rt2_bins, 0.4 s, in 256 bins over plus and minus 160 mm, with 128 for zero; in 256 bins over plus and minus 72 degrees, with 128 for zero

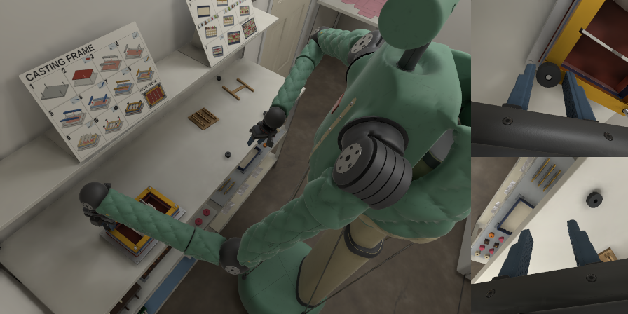R 386 -255 932, 28 -8 -96, 76 63 17, 45. L 800 327 898, 0 0 -100, -100 0 0, 35. Base. Camera 308 741 2027, 10 -62 -78, -95 -29 12

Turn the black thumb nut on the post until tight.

0 128 128 128 128 128 128 152 128 129 127 127 129 129 192 128 128 128
